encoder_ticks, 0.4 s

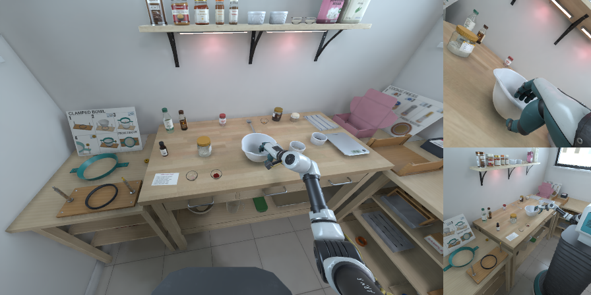R joints 25 22 75 -131 45 147, 635 -226 166, 41 12 -90, 86 27 43, 51, tips 15 14 124, 21 78 125, 4 80 125, -12 80 122, -27 75 109. Torso joints 429. Base. Head 0 41. Camera 78 -4 720, 75 0 -66, 0 -100 0
2336,2298,2907,557,2556,3724,51,15,14,124,21,78,125,4,80,125,-12,80,122,-27,75,109,429,0,0,2048,2047,2517

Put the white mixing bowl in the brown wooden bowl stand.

2336,2298,2907,557,2557,3724,37,15,20,124,21,70,125,4,72,125,-12,72,122,-27,66,109,429,0,0,2048,2047,2517
